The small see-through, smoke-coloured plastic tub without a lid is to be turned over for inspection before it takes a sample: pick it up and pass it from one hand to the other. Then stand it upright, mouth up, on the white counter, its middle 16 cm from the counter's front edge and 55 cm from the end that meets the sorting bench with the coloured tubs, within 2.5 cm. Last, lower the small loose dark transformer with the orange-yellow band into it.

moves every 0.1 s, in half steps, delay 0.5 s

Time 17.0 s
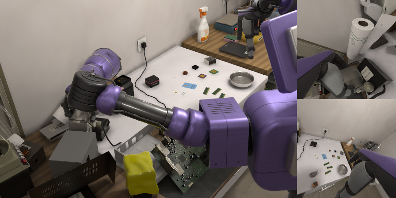C536 R609708643500600500494500600122t526481716i527683717m511576630r483570616l463568605e730661605 L401774597490591459596499473076t527473718i542372719m511370720r483429600l462428591e438671495

hold
hold
hold
hold
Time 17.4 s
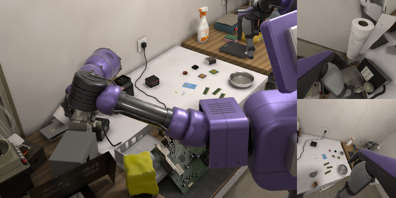C536 R609708643500600500494500600122t526481716i527683717m511576630r483570616l463568605e730661605 L401774597490591459596499473076t527473718i542372719m511370720r483426598l461427589e438671495

hold
hold
hold
hold
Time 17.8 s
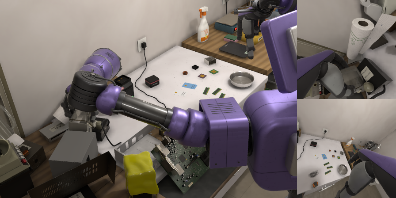C536 R609708643500600500494500600122t526481716i527683717m511576630r483570616l463568605e730661605 L401774597490591459596499473076t527473718i542372719m511370720r483426598l461427589e438671495

hold
hold
hold
hold
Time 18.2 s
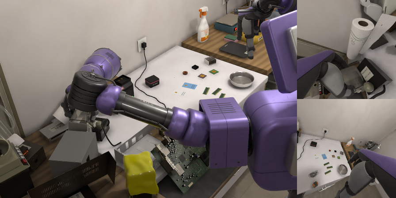C536 R609708643500600500494500600122t526481716i527683717m511576630r483570616l463568605e730661605 L401774597490591459596499473076t527473718i542372719m511370720r483426598l461427589e438671495

hold
hold
hold
hold
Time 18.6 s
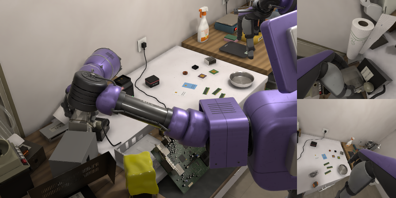C536 R609708643500600500494500600122t526481716i527683717m511576630r483570616l463568605e730661605 L401774597490591459596499473076t527473718i542372719m511370720r483426598l461427589e438671495

hold
L501476498
L502454504
L504428512
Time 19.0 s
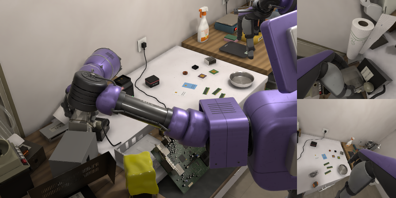C536 R609708643500600500494500600122t526481716i527683717m511576630r483570616l463568605e730661605 L401774597490591459596499473076t527473718i542372719m511370720r483426598l461427589e438671495

L506410516501500498500
L513398520502498497500
Rt500504501i499492502 L524394522502496494500
R499500497500500504500t500505501e507514507 L542402524502492489500
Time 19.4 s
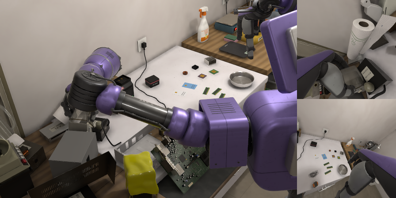C536 R609708643500600500494500600122t526481716i527683717m511576630r483570616l463568605e730661605 L401772597490591459596499473076t527473718i542372719m511370720r483426598l461427589e438671495

R500500500499500509500e519506503 L557412527504488483500
R500500500498502515500t500504501i500496501e534506503 L573432527505484477500
R500500500497502519500t499504500i500499500 L584448525507480474500
R497502501497502524500 L590468519507478471500
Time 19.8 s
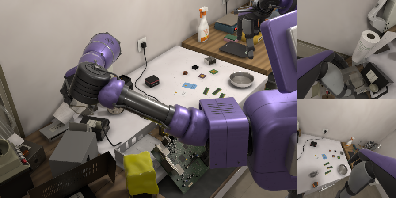C536 R609708643500600500494500600122t526481716i527682717m511576630r483570616l463568605e730661605 L404753602492591460597497474076t527473718i542372719m511370720r483426598l461427589e442664496

R496504502496502528500t500501500 L594482517508478469500
R496504502495502530500 L594490517507478467500
R499506502495502530500 L593492514507478467500
R497504501495502530500 L595492515508478465500
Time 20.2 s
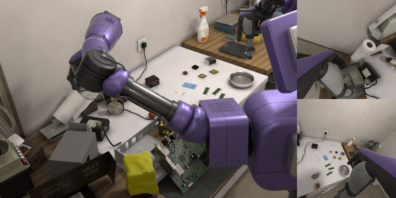C536 R608709643493600499495501600111t527487718i526673720m511576630r483570616l463568605e733660604 L418737609509593463597484484076t527473718i542372719m511370720r483426598l461427589e447656502

R497506501495502530500e544580524 L596494514508478465500
R496506502495502530500 L594494513507478464500
R495508504493502529500 L594496513507478464500
R493508503493500529500 L596494514507478464500
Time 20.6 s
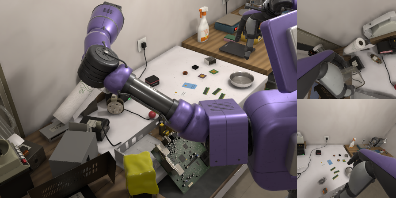C536 R606710644473596497496502600109t526489718i526674719m511576630r483570616l463568605e744667607 L440733614533590472594465498076t527473718i542372719m511370720r483426598l461427589e449654507

R494508501495500530500 L595494511508478465500
R497510501495502530500 L597496512508476465500
R497508501495502530500 L597498512507476464500
R494510501495502530500 L596498514507478464500
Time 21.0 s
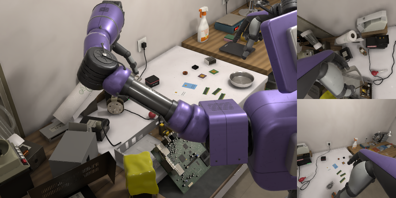C536 R603711645453588495497504600109t526490718i526674719m511576630r483570616l463568605e754679610 L462731619557581484582444509076t527473718i542372719m511370720r483426598l461427589e448656507

R493512503495502530500 L596498514508478465500
R493510503495502530500 L597496512508478465500
R493510500495502530500 L601496510508478465500
R493510500495502530500 L601498510508478465500
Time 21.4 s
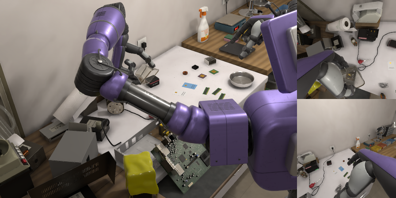C536 R601712646435576493497506600109t526490718i526674719m511576630r483570616l463568605e764692611 L484730624575566500565426518076t527473718i542372719m511370720r483426598l461427589e444661505

R492512502495502530500 L600500511508478465500
R493512500496502528500 L600500511508478465500
R493512500496502528500 L600500511508478465500
R494508498497502524500 L601500510508478465500e490536512
